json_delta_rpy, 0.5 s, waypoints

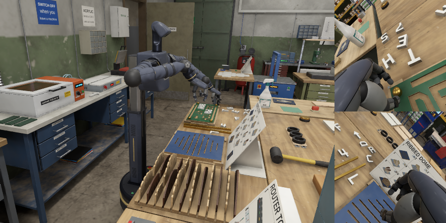R 426 -290 272, 0 0 -100, 96 29 0, 19, tips 15 23 125, 15 71 125, 6 44 74, -10 40 66, -21 39 59. L 472 431 53, 4 1 -100, -99 -11 -4, 15, tips 15 -25 124, 16 -67 126, 6 -44 68, -9 -40 60, -22 -39 54. Base. Camera 620 -1650 653, -27 91 -32, 96 29 2

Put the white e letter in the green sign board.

{"right": {"position": {"x": -0.4, "y": -0.1, "z": 0.0}, "thumb": {"thumb_x": 0.2, "thumb_y": -0.6, "thumb_z": -0.8}, "index": {"index_x": -0.2, "index_y": -0.4, "index_z": -0.1}, "middle": {"middle_x": -0.3, "middle_y": 0.6, "middle_z": -1.2}, "ring": {"ring_x": -0.2, "ring_y": -0.3, "ring_z": -0.2}, "little": {"little_x": 0.5, "little_y": 0.0, "little_z": -0.3}}, "left": {"position": {"x": -0.4, "y": -0.5, "z": 17.9}, "rotation": {"roll": -0.2, "pitch": 0.2, "yaw": -0.5}, "grip": 0.18, "thumb": {"thumb_x": 0.0, "thumb_y": 2.0, "thumb_z": 0.0}, "index": {"index_x": -1.0, "index_y": -3.1, "index_z": 0.0}, "middle": {"middle_x": 0.0, "middle_y": 1.1, "middle_z": 5.6}, "ring": {"ring_x": -0.2, "ring_y": -1.0, "ring_z": 5.5}, "little": {"little_x": 0.1, "little_y": 0.1, "little_z": 5.2}}}
